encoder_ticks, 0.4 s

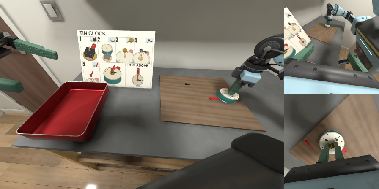R joints 19 90 23 102 -88 99 152, 408 -550 920, 1 -1 -100, -65 76 -1, 18. L joints 100 40 -28 103 -54 87 -32, 452 135 1142, -17 -90 -41, -98 19 -2, 110. Torso joints 339. Base. Camera 214 -24 1241, 67 -21 -71, -30 -95 0
2265,3071,2305,3212,1042,3180,3779,18,3185,2503,1735,3220,1430,3035,1684,110,339,0,0,2048

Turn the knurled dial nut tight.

2264,3069,2305,3213,1039,3179,3780,30,3185,2503,1735,3220,1430,3035,1684,110,339,0,0,2048
